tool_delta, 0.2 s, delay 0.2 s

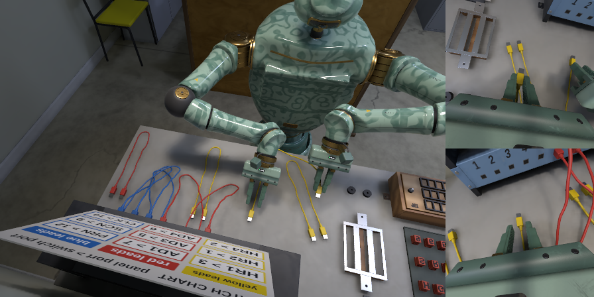R 85 767 327, -23 65 -72, -95 1 32, 25. L 281 715 350, -17 81 -56, -96 -1 29, 14. Base. Camera 805, -1 82 57, 100 2 0

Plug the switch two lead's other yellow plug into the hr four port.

R500500527500500500500 L500500500500500500486 B500500500
